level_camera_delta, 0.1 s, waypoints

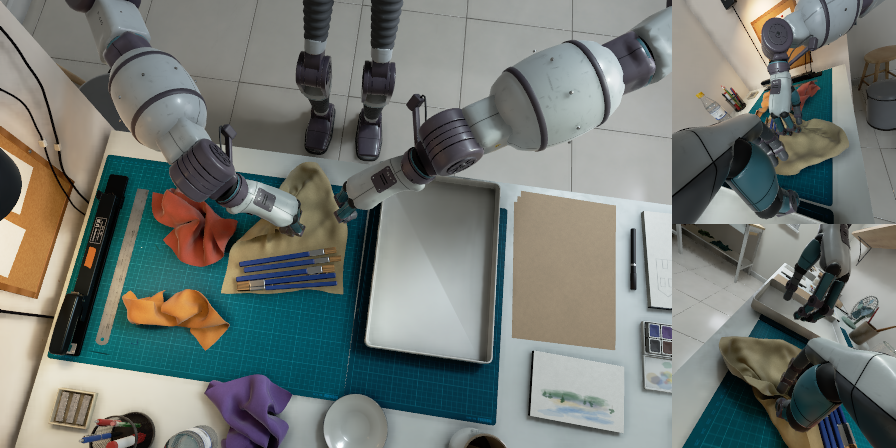R -117 1011 318, -6 100 1, 95 6 -32, 8, tips 22 47 150, 30 73 153, 6 78 153. L 65 932 335, -4 100 8, 89 0 45, 51, tips 22 -22 154, 30 -93 154, 6 -94 154. Base. Camera 1038, 1 96 29, 100 -1 0

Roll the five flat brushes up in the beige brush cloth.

R498494502500500500494t500503500i500497500m500497500 L500501499501498500499t500500500i500499500m500500500 B500500500
